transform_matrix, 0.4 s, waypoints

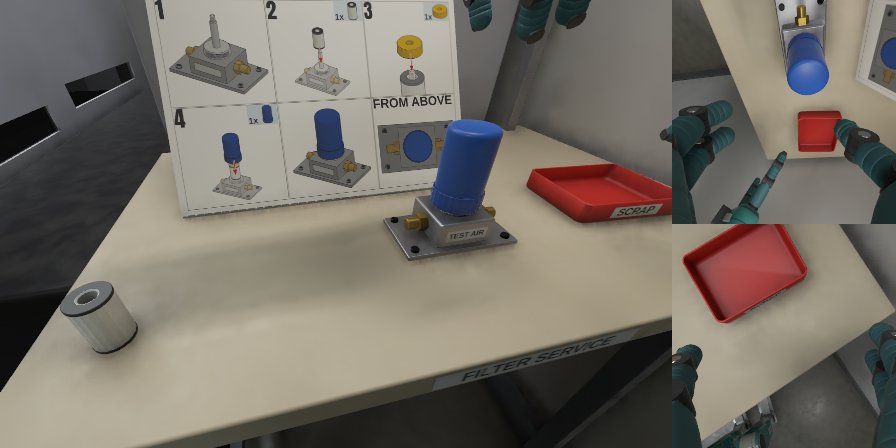R 442 -393 138, 35 -13 -93, -32 -95 1, 126, tips 0 -75 146, 12 74 147, -12 74 147. L 460 -127 226, -1 -34 -94, 100 3 -2, 80, tips 0 49 145, 12 -48 147, -12 -48 147. Base. Head 0 35. Camera 196 0 220, 82 0 -58, 0 -100 0
right matrix: 0.880 -0.318 0.354 0.442 -0.290 -0.948 -0.130 -0.393 0.377 0.012 -0.926 0.138; gripper: 0.126; thumb: 0.000 -0.075 0.146; index: 0.012 0.074 0.147; middle: -0.012 0.074 0.147
left matrix: -0.034 0.999 -0.011 0.460 0.939 0.028 -0.343 -0.127 -0.342 -0.021 -0.939 0.226; gripper: 0.080; thumb: 0.000 0.049 0.145; index: 0.012 -0.048 0.147; middle: -0.012 -0.048 0.147
base: 0.000 0.000 0.000
head: -0.001 0.618

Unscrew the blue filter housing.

right matrix: 0.880 -0.317 0.354 0.442 -0.290 -0.948 -0.129 -0.394 0.377 0.011 -0.926 0.137
left matrix: 0.614 0.789 -0.001 0.467 0.786 -0.612 -0.087 -0.137 -0.069 0.052 -0.996 0.186; thumb: 0.000 0.049 0.146
head: -0.010 0.609
